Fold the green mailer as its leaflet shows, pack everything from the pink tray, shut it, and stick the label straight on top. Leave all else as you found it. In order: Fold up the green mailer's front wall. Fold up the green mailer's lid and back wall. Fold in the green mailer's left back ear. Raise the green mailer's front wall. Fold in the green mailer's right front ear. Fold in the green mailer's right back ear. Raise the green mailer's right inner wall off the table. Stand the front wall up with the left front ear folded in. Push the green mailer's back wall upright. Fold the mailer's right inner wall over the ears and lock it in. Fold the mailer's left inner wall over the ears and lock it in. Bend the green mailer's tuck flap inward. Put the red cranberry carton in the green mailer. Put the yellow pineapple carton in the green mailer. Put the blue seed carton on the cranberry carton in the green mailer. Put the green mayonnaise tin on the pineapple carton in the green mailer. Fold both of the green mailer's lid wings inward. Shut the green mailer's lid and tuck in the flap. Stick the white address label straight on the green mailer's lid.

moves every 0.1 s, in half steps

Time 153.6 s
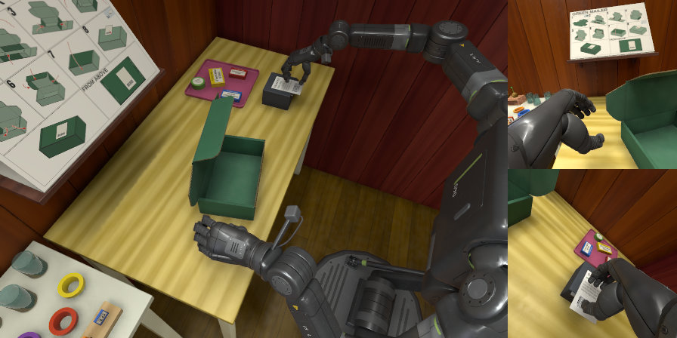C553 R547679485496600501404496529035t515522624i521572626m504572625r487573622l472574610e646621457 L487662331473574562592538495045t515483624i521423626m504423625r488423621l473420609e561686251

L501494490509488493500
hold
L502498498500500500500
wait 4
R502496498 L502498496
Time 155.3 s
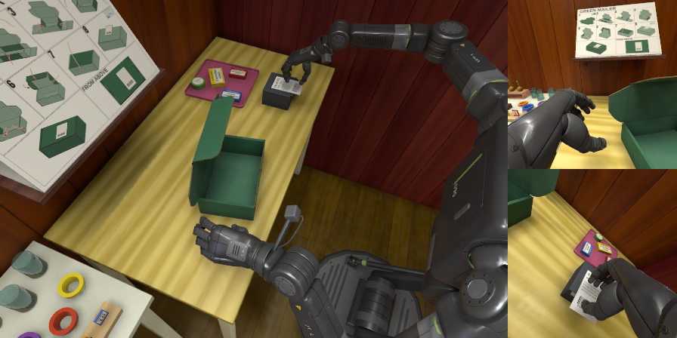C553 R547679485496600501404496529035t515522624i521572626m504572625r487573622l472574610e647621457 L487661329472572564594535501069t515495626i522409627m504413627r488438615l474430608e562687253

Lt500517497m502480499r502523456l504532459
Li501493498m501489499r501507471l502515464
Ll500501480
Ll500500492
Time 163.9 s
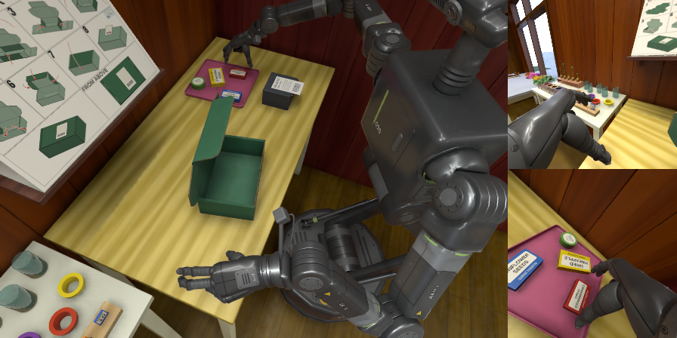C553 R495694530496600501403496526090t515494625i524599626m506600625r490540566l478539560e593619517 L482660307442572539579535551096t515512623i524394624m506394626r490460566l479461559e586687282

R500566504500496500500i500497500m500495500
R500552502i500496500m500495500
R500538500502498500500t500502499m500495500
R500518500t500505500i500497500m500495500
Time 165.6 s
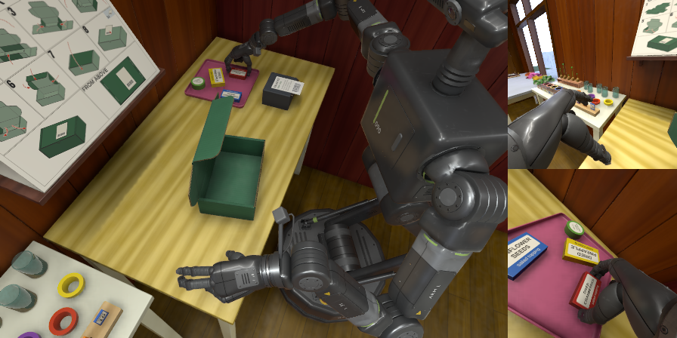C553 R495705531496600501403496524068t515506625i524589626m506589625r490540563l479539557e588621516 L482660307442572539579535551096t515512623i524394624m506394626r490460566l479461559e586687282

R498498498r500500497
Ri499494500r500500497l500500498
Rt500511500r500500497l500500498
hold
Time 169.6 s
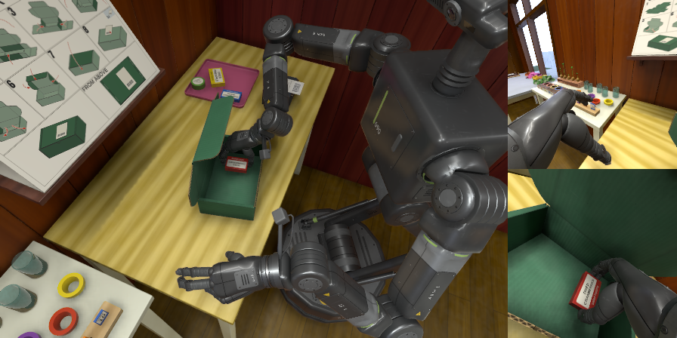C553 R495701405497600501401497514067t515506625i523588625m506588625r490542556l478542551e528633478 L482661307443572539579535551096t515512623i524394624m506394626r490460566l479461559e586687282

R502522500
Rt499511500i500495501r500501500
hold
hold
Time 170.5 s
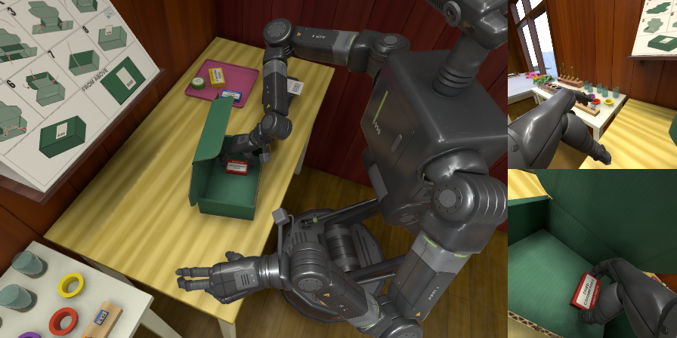C553 R495705406497600500401497514067t514506625i524588626m506588625r490543556l478542551e529634478 L482661307442572539579535551096t515512623i524394624m506394626r490460566l479461559e586687282

hold
hold
Rt501506500i500497500m500497500
Rt500501500i500499500m500499500
Rt500499500i500501500m500501500
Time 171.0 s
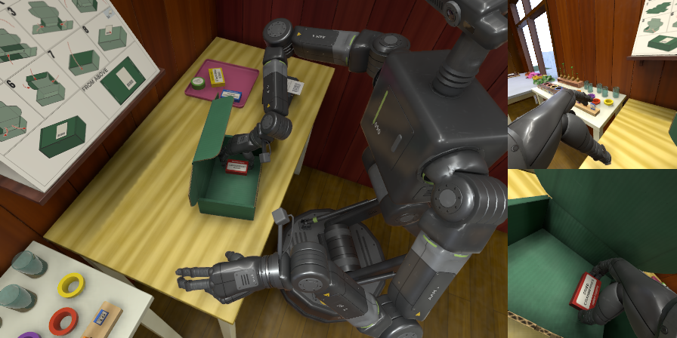C553 R495705406497600500401497514069t514505624i524588626m506589625r490543556l478542551e529634478 L482661307443572539579535551096t515512623i524394624m506394626r490460566l479461559e586687282

Rt500499500i500502500m500502500
Rt500498500i500503500m500503500
Rt500498500i500503500m500503500
Rt500494500i500506500m500507500r500499502l500499503
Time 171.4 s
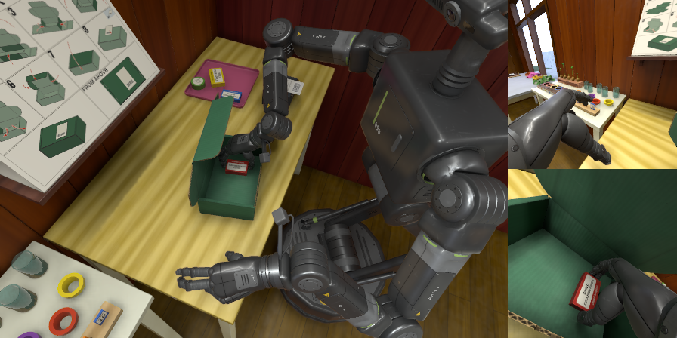C553 R495705406497600500401497514074t514502624i524592626m506592625r490543556l478542551e529634478 L482661307442572539579535551096t515512623i524394624m506394626r490460566l479461559e586687282

Rr500498506
Rt501496500r500499505l501498506
Ri500501499l501499503
R502484500r500500502
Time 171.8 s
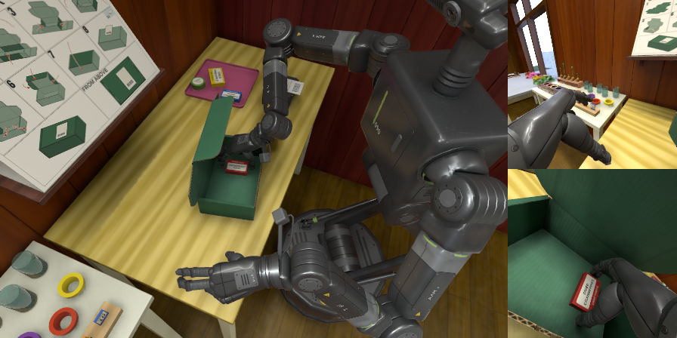C553 R496705406497600500401497514085t515497624i524596626m507597625r490541562l479540556e529634478 L482661307442572539579535551096t515512623i524394624m506394626r490460566l479461559e586687282

R502460500r500500502l500500502
R502428500r500500502
R506404498r500500502e499448510
R509394513r500500502l500500502e507438519
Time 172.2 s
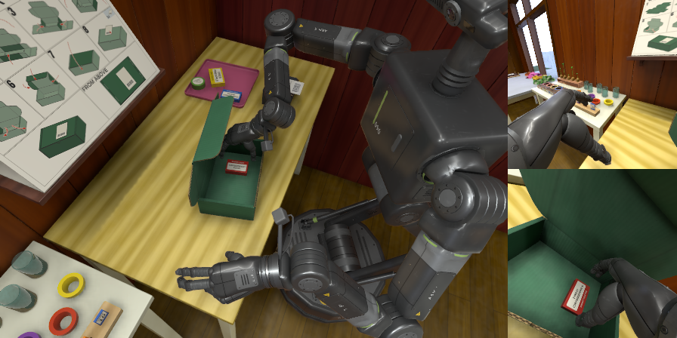C553 R496692406496600500401496514085t515497624i524597625m507597625r490541564l478540558e529628479 L482661307442572539579535551096t515512623i524394624m506394626r490460566l479461559e586687282

R511406535502498500500
R517436564502494500500r500499501
R519464592502492500500r500499501
R522488608502492498500
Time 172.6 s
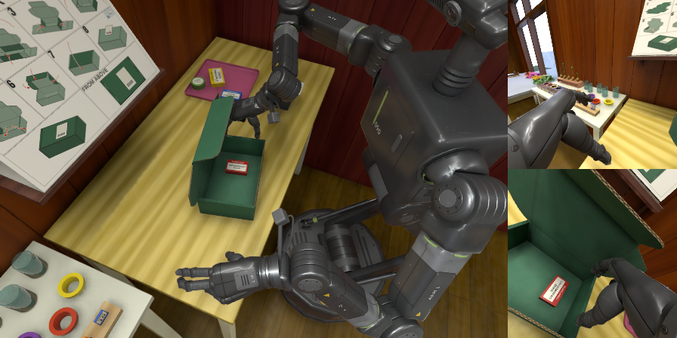C553 R499678420496600502401496510085t515497624i524597625m507597625r490540566l478540559e538620492 L482661307443572539579535551096t515512623i524394624m506394626r490460566l479461559e586687282

R523496616502492498500
R517498614502492500500
R505500613502490500500
R487504609502490500500
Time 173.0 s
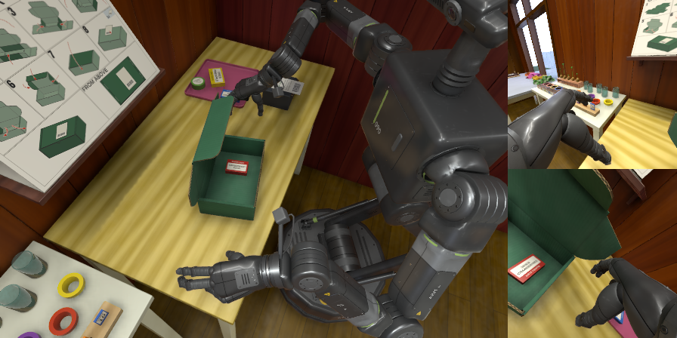C553 R501678444496600503400496503085t515497624i524597625m507597625r490540566l478540559e563620510 L482660307442572539579535551096t515512623i524394624m506394626r490460566l479461559e586687282

R473508608502492500500
R463510607502492500500
R459512609502492500500
R459512607502492500500
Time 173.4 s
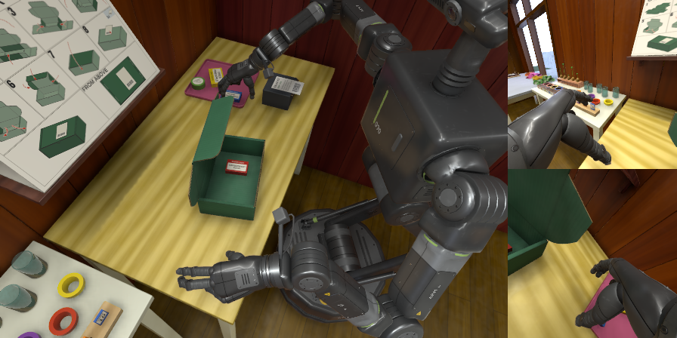C553 R495680464496600503400496498085t515497624i524597625m507597625r490540566l478540559e579620515 L482660307442572539579535551096t515512623i524394624m506394626r490460566l479461559e586687282

R459512607504492500500
R460510605504490500500
R460510605502490502500
R460510605502490502500
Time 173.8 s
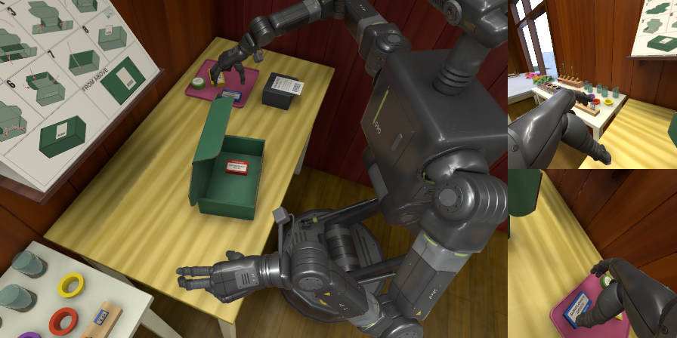C553 R485683488496600504400496491085t515497624i524597625m507597625r490540566l478540559e583620516 L482660307442572539579535551096t515512623i524394624m506394626r490460566l479461559e586687282

R459512607504492500500
R460510605504492500500
R460510603504490500500e466500495
R460510605504490500500e457498491
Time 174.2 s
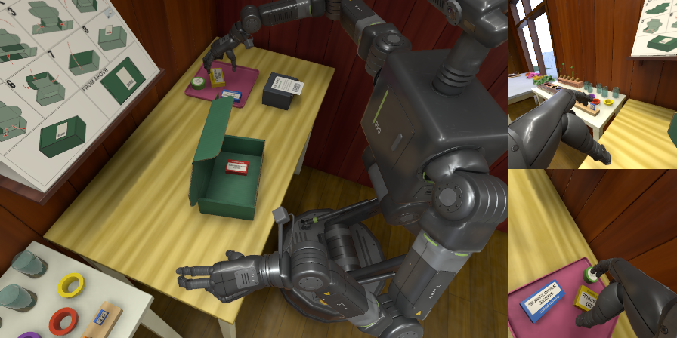C553 R478686508496600505401497486085t515497624i524597625m507597625r490540566l478540559e579620515 L482660307442572539579535551096t515512623i524394624m506394626r490460566l479461559e586687282

R460508605504492502500e445500488
R469508582502494502500
R485502541
R497498510502498500500
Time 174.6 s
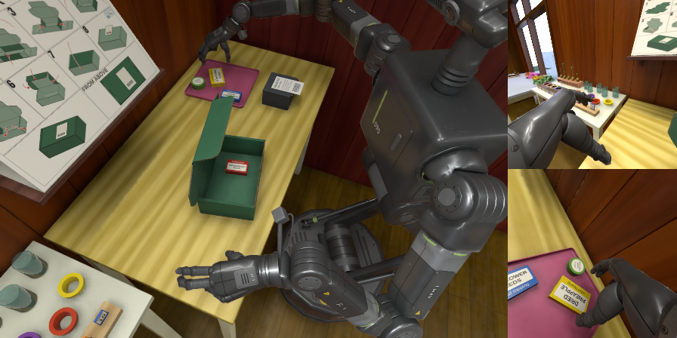C553 R471688524495600506402496481085t515497624i524597625m506597625r490540566l478540559e570621512 L482661307443572539579535551096t515512623i524394624m506394626r490460566l479461559e586687282

hold
hold
R500526500t500505500i500494500m500495500
R500554506
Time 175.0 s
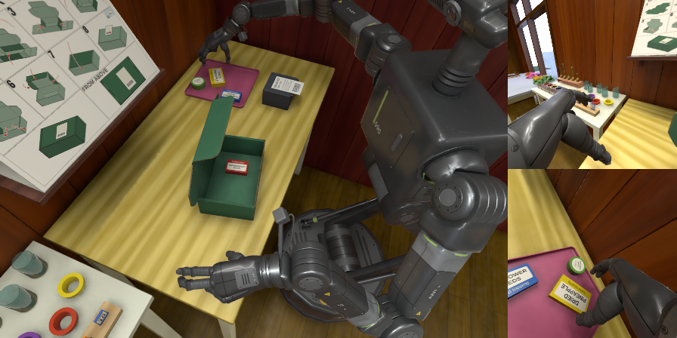C553 R471691525495600507402496481079t515499625i524593625m506595625r490540566l478540559e570621512 L482660307442572539578535551096t515512623i524394624m506394626r490460566l479461559e586687282

R497568508t500504500i500494500m500495500
R497564508t500504500i500494500m500495500
R498552502502498500500t500504500i500494500m500495500
R502536500t500504500i500494500m500495500
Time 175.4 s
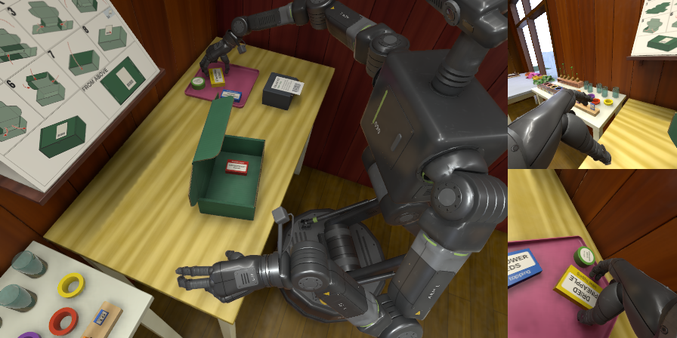C553 R471704526495600507402497480067t515504624i524586625m506588625r490540566l478540559e565626510 L482661307443572539579535551096t515512623i524394624m506394626r490460566l479461559e586687282

R502516498t500504500i500494500m500495500
Rt500504500i500494500m500495500
R500498498t500504500i500500501m500495500
Rt500504500i500502500m500495500
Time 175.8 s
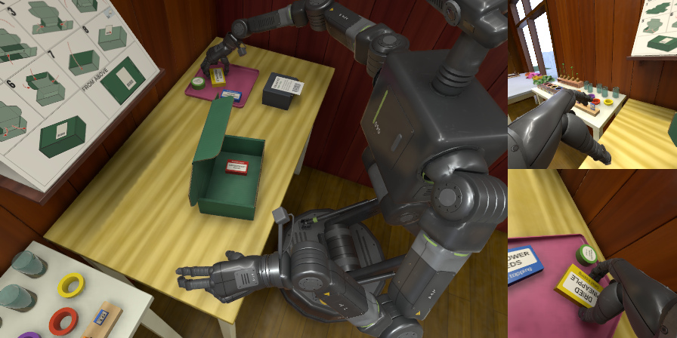C553 R471705526495600507402497480058t515508624i524581625m506583625r490540566l478540559e564627510 L482660307442572539579535551096t515512623i524394624m506394626r490460566l479461559e586687282

Rt500504500m500495500
Rt500504500m500495500
Rt500502500i500499500m500499500
Rt500507500i500496500m500497499r500500498l501500499
Rt500511499i499494500m500495499r500500497l501500497
Rt500511499r500500497
Rt500512499i499494500m500492499r500500497l501500498
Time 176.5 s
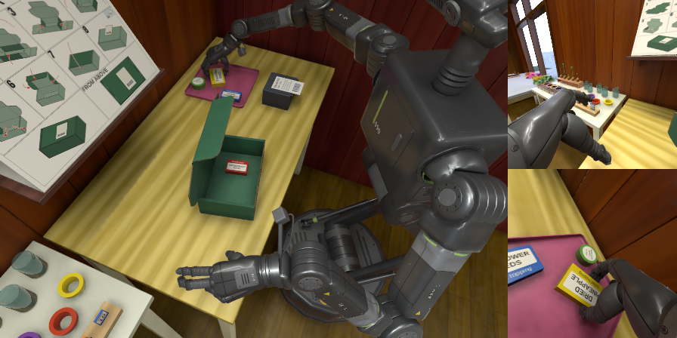C553 R471705526495600507402497480053t515512624i523581625m506580626r490540563l479540557e564627510 L482661307442572539579535551096t515512623i524394624m506394626r490460566l479461559e586687282

Rr500500497l500500498
Rm500492498r500500497l500500498
Ri500495499r500500497l500500498
hold
R502496496t500512499r500501497l500501498
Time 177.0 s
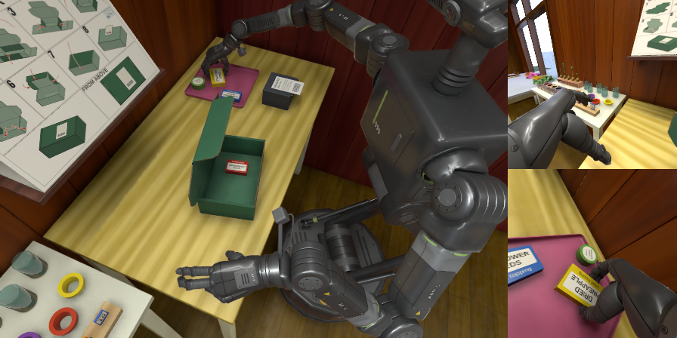C553 R471705526495600507402497480052t515512625i523580625m506579625r490540559l479540554e564627510 L482661307442572539579535551096t515512623i524394624m506394626r490460566l479461559e586687282

hold
hold
Rr499501499l500501498
hold
R500478498
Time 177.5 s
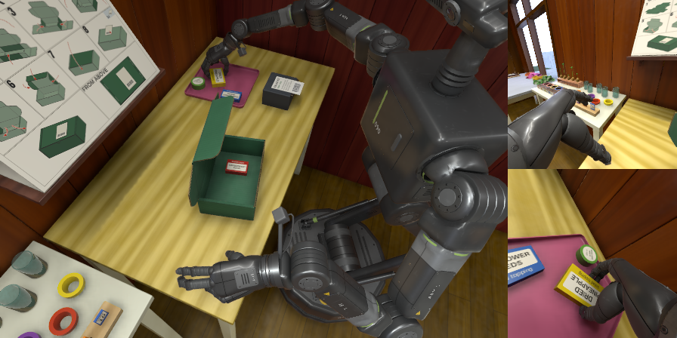C553 R471705526495600507402497480052t515512625i524580625m507579625r490541557l478541551e565627510 L482661307442572539579535551096t515512623i524394624m506394626r490460566l479461559e586687282

R500440496r500502499
R508420479500502500500
R520426449500504500500
R530448422500506500500
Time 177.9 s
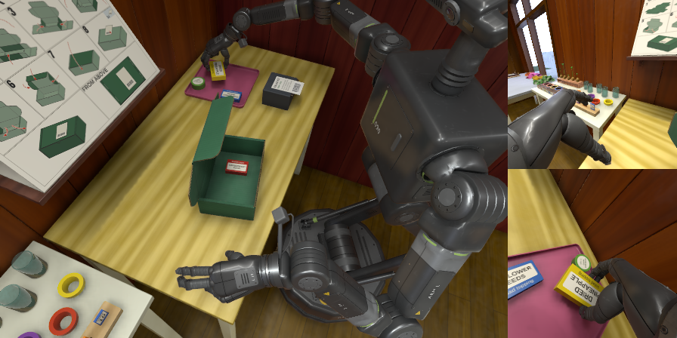C553 R472693522495600508402497481052t515512625i524580625m507579625r490543556l478542551e571622513 L482661307442572539579535551096t515512623i524394624m506394626r490460566l479461559e586687282

R538466405500506500500
R540478395498506500500
R539482393498508500500
R539482393500508500500
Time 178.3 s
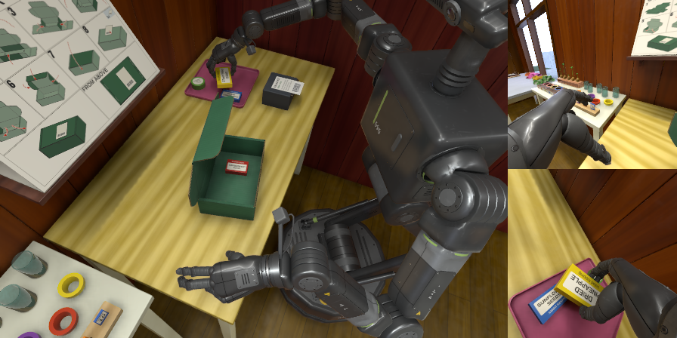C553 R480687502495600508401496486052t515512625i524580625m507579625r490543556l478542551e581620515 L482661307442572539579535551096t515512623i524394624m506394626r490460566l479461559e586687282

R539482391500508500500
R539482393498508500500
R538482395498506500500
R538482395500506498500
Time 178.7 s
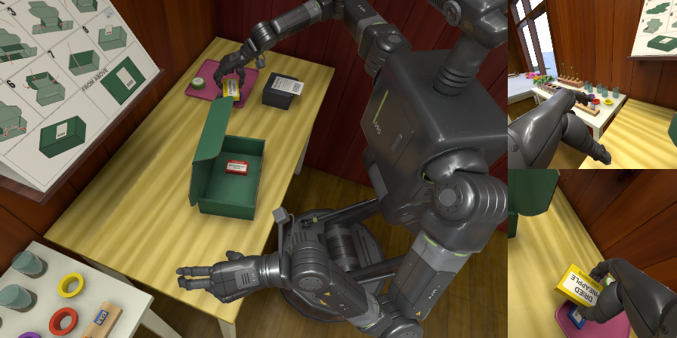C553 R489684480495600508401496491052t515512625i524580625m507579625r490543556l478542551e583620516 L482660307442572539579535551096t515512623i524394624m506394626r490460566l479461559e586687282

R539482393500508498500
R539482393498508500500e460494493
R539482393498508500500e449490488
R536482395500506500500e435492481
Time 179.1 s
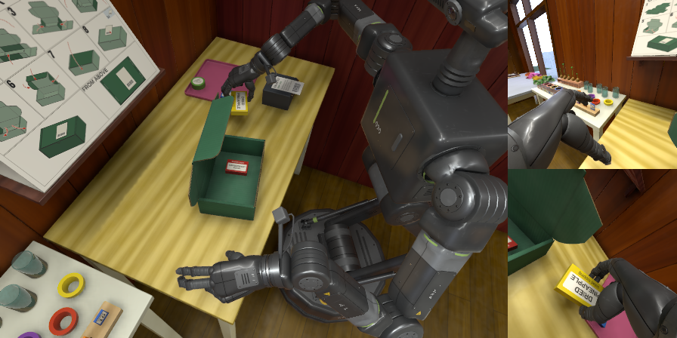C553 R497680458495600508400496496052t515512625i524580625m507579625r490543556l478542551e575619514 L482660307442572539578535551096t515512623i524394624m506394626r490460566l479461559e586687282

R533486392500506498500e416492471
R523488389500508498500
R507490388500508498500
R495494387500506500500
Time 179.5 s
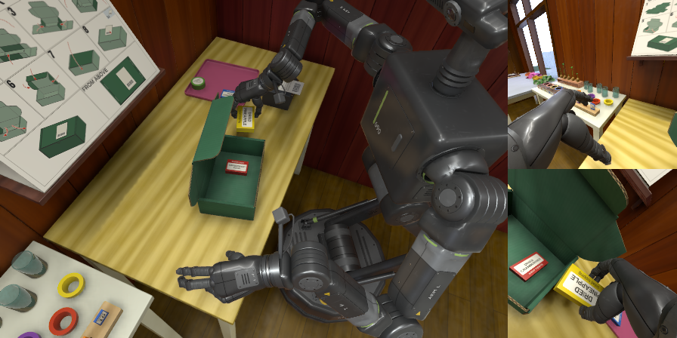C553 R502678436496600508400496501052t515512625i524580625m507579625r490543556l478542551e555618505 L482661307442572539578535551096t515512623i524394624m506394626r490460566l479461559e586687282

R485498386500506500500
R481498388498508500500e392502399
R481498388498508498500e402496390
R481498388500506500500
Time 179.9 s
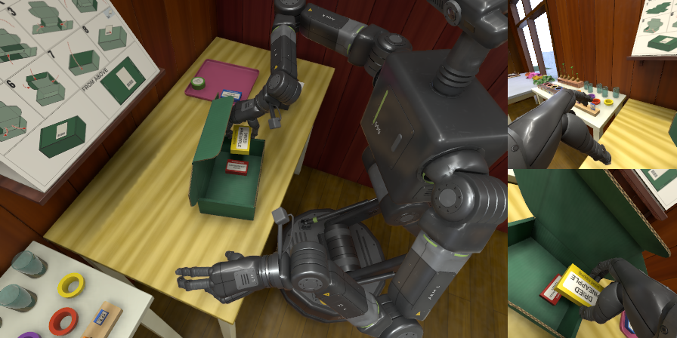C553 R499678416497600508400496506052t515512625i524580625m507579625r490543556l478542551e532618485 L482661307442572539578535551096t515512623i524394624m506394626r490460566l479461559e586687283

R481498388500506500500
R483498390500506500500
R483498388500508500500e451506384
R484512400500506502500e464512395
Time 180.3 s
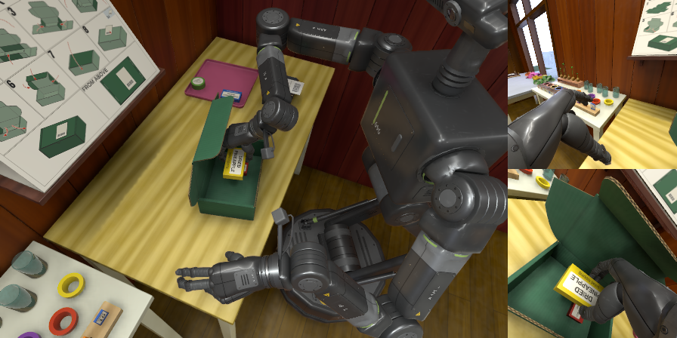C553 R495678393498600509401497511052t515512625i524580625m507579625r490543556l478542551e519620461 L482661307443572539579535551096t515512623i524394624m506394626r490460566l479461559e586687283

R486536423498504502500e478522418
R491560455e490538447
R495570482e498542472
R500578498e501542484
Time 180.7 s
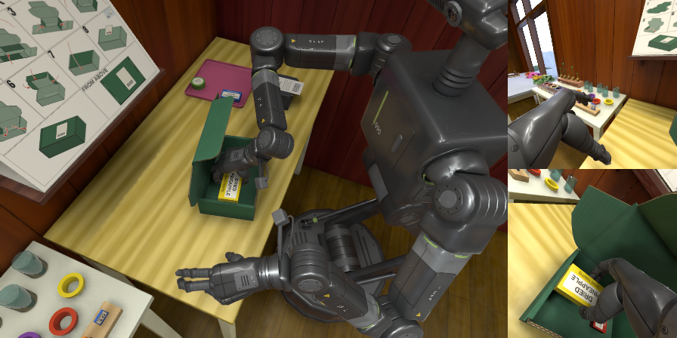C553 R492689378498600509401497514052t515512625i524580625m507579625r490543556l478542551e516626448 L482661306443572539579535551096t515512623i524394624m506394626r490460566l479461559e586687283

R500578502
R500566504
R500550502
R502530502
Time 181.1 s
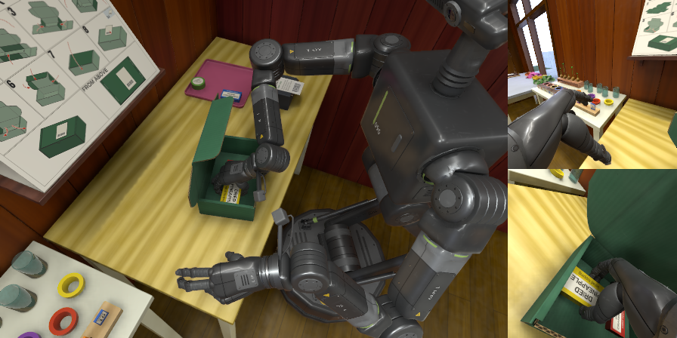C553 R491702378498600508401497514052t515512625i524580625m507579625r490543556l478542551e517634447 L482661307443572539579535551096t515512623i524394624m506394626r490460566l479461559e586687282

R504512502500502500500
R502500502
hold
hold
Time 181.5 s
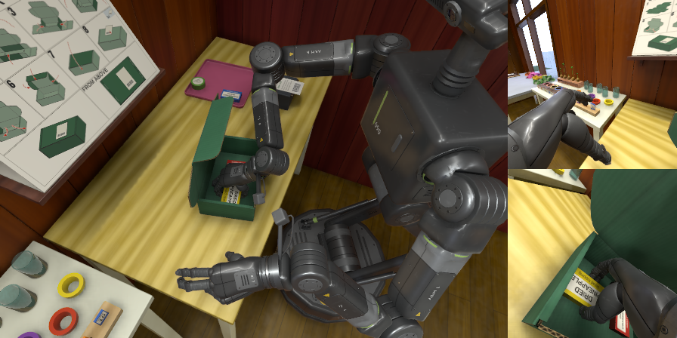C553 R492705378498600508401497514052t515512625i524580625m507579625r490543556l478542551e517635447 L482661306443572539579535551096t515512623i524394624m506394626r490460566l479461559e586687282

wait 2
R502498504
R502498506
hold
Rt501513499m499493499
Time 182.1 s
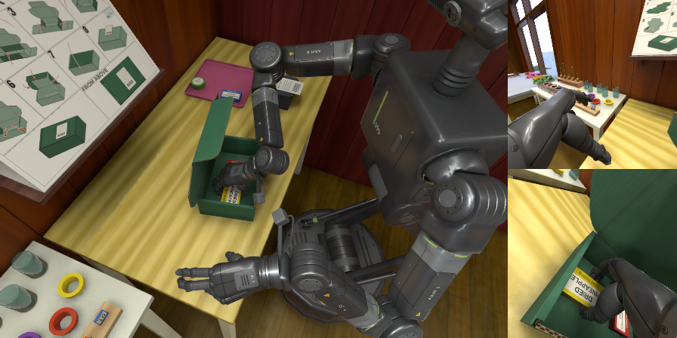C553 R492705378498600508401497514052t515512625i524580625m507579625r490543556l478542551e518635447 L482661306443572539579535551096t515512623i524394624m506394626r490460566l479461559e586687282

hold
Rt501509499i500497500m499495499
Rt500503500i500499500m500498500
Rt500499500i500501500m501500500
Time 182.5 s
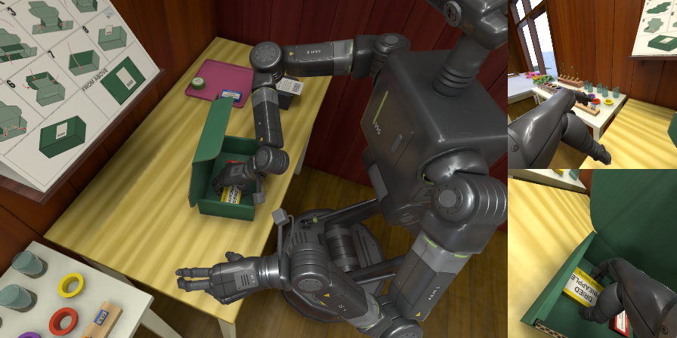C553 R492705378498600508401497514054t516511625i524580625m506580626r490543556l478542551e518635447 L482661306443572539579535551096t515512623i524394624m506394626r490460566l479461559e586687282

Rt500499500i500501500m501501500
Rt500499500i500502500m500502500
Rt500498500i500503500m500503500
Rt500495500i500506500m500507500r500499501l500499501
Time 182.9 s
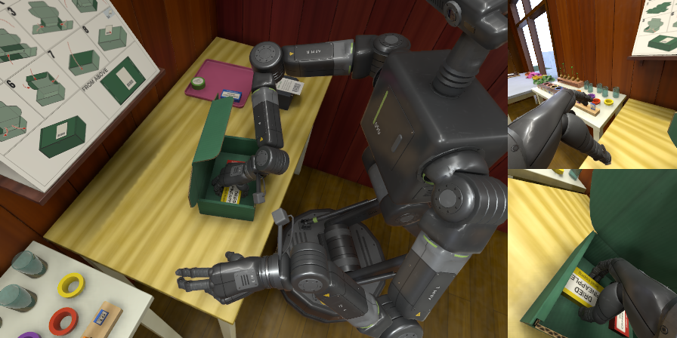C553 R492705378498600508401497514059t516509625i524583625m506583626r490543556l478542551e518635447 L482661306443572539579535551096t515512623i524394624m506394626r490460566l479461559e586687282

Rt500490500i500510500m500511500r500499502
Rt500486500i500512501m500515500r500498506l500499504
Rt500488500i500510501m500513500r500499504
Ri500508500r500499507l501499506
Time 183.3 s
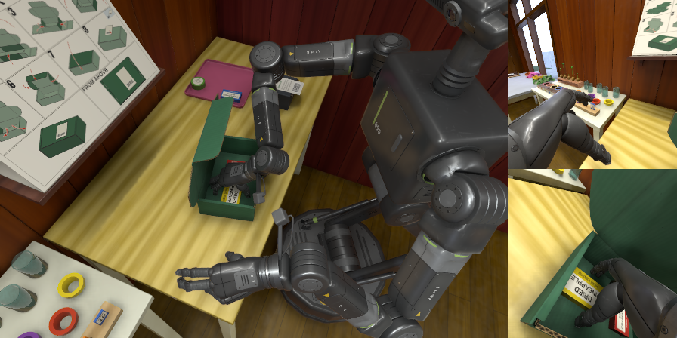C553 R492705378498600508401497514090t515493625i524598626m507599626r490541561l478540555e518635447 L482661306443572539579535551096t515512623i524394624m506394626r490460566l479461559e586687282

Rr500499505l501500503
R502494502r500499503l500500503
R504472502r500500501l500500502
R504446500r500500501e496468504
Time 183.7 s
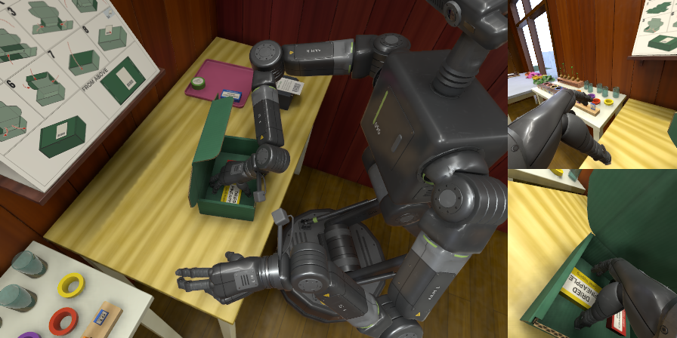C553 R492702379498600508401497514093t515493624i524601626m507601626r490540565l478540559e517634447 L482661306443572539579535551096t515512623i524394624m506394626r490460566l479461559e586687282

R504416500e494450506
R506398504l501499501e495442512
R508400523e500444526
R512416545
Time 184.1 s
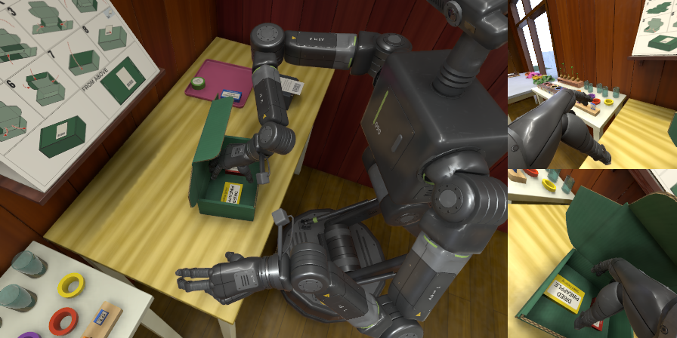C553 R493683381498600508401496514093t515492624i524601626m507601626r490540566l479539560e517623450 L482661306443572539579535551096t515512623i524394624m506394626r490460566l479461559e586687282

R518450576
R520478600498502500500
R521496612e544494610
R521496614498502500500e555490613
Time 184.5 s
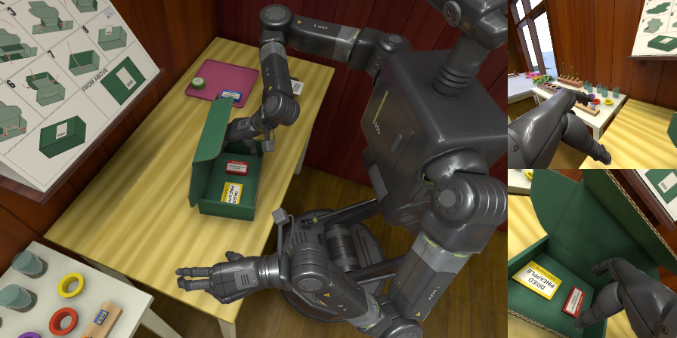C553 R497678401498600507401496515093t515492624i524601626m507601626r490540566l479539560e523620469 L482661307443572539579535551096t515512623i524394624m506394626r490460566l479461559e586687282

R521496614498502500500e567492614
R521496614498502500500e579496613
R521496612498502500500e588498601
R519496612e600494600
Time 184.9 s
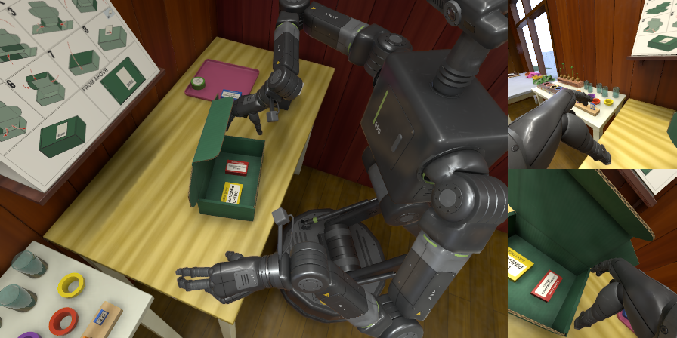C553 R500678424497600505401497517093t515492624i524601626m507601626r490540566l479539560e538618492 L482661307443572539579535551096t515512623i524394624m506394626r490460566l479461559e586687282

R515498612498502500500
R509502613
R497506610498502502500
R485512611
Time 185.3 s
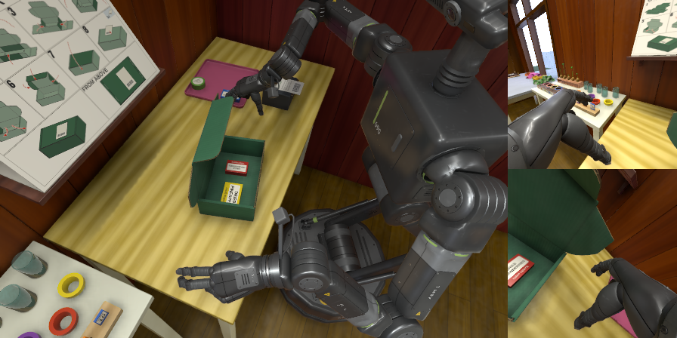C553 R501679447497600504402496518093t515492624i524601626m507601626r490540566l479539560e562619509 L482660307442572539579535551096t515512623i524394624m506394626r490460566l479461559e586687282

R475514608498502500500
R472516606498502500500
R470518606
R470518606500502502500
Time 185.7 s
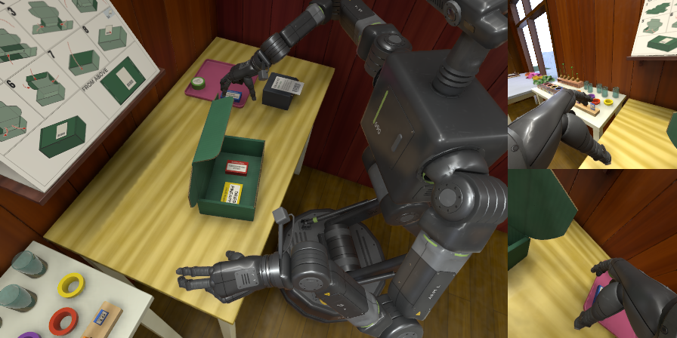C553 R495682469497600502402497519093t515492624i524601626m507601626r490540566l479539560e578620515 L482660307442572539579535551096t515512623i524394624m506394626r490460566l479461559e586687282

R470518606498504502500
R470516606
R470516606
R470516598500502500500
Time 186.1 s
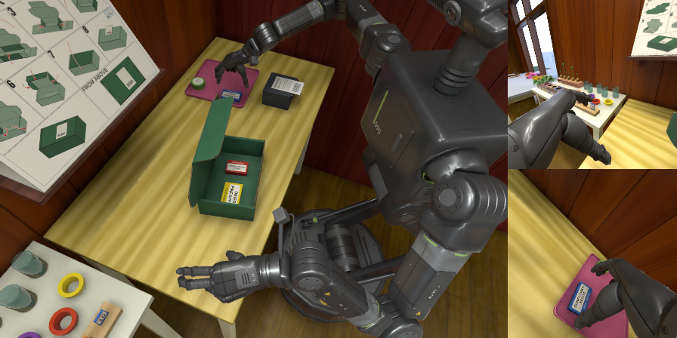C553 R489686492497600501402497520093t515492624i524601626m507601626r490540566l479539560e585620516 L482660307442572539579535551096t515512623i524394624m506394626r490460566l479461559e586687282

R481510563
R492502523
R500496500500500502500
hold
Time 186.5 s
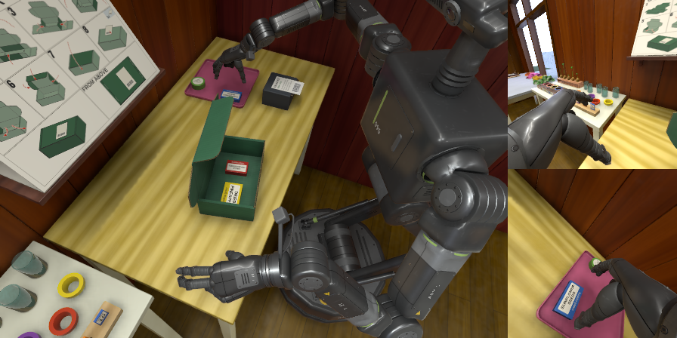C553 R487687497497600501402496521093t515492624i524601626m507601626r490540566l479539560e585620516 L482660307442572539579535551096t515512623i524394624m506394626r490460566l479461559e586687282

R500498496
R500504496
R500526494
R501550490
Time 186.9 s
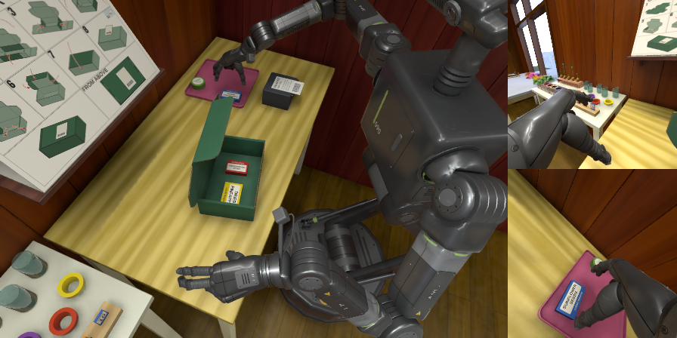C553 R487691497496600501402496521093t515492624i524601626m507601626r490540566l479539560e585620516 L482660307442572539579535551096t515512623i524394624m506394626r490460566l479461559e586687282

R501566490500498498500
R501566490
R501552492
R500536494e482500499
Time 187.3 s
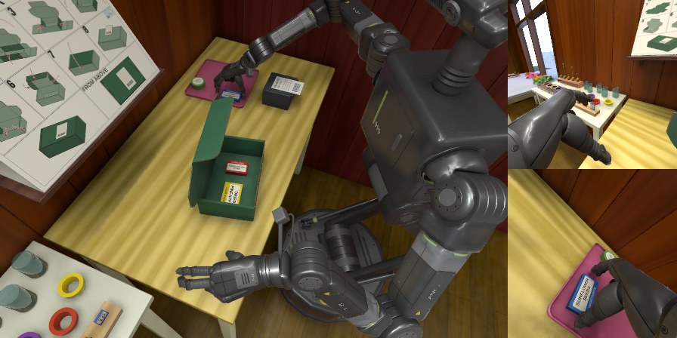C553 R487703495497600500402497520093t515492624i524601626m507601626r490540566l479539560e580622515 L482660307442572539579535551096t515512623i524394624m506394626r490460566l479461559e586687282

R500518498
hold
R500500498
hold
Rt500502500i500498500m500498500
